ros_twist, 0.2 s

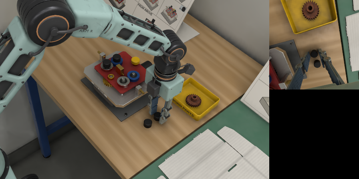R 554 -72 26, 1 0 -100, 12 -99 0, 34. Base. Camera 56 -583 939, 40 52 -75, 83 -56 6

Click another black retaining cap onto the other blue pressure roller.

twist: {linear: {x: 0.001, y: 0.000, z: -0.002}, angular: {x: 0.00, y: 0.00, z: 0.00}}
gripper: {position: 0.014}
cmd_vel: {linear: {x: 0.000, y: 0.000}, angular: {z: 0.00}}
